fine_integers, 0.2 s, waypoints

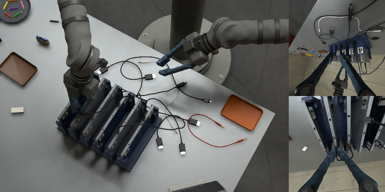R 761 -125 1014, 33 -5 -94, 16 99 0, 5. L 515 68 988, 46 -65 -61, 84 54 6, 20. Camera 1143 287 2444, -33 -15 -93, -37 93 -2
76119,-12543,101421,2318,27893,-378,477,51456,6831,98785,11150,19747,-4789,1999

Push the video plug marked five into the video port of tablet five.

76114,-12529,101323,2309,27896,-392,2574,51462,6831,98782,11147,19755,-4791,1999
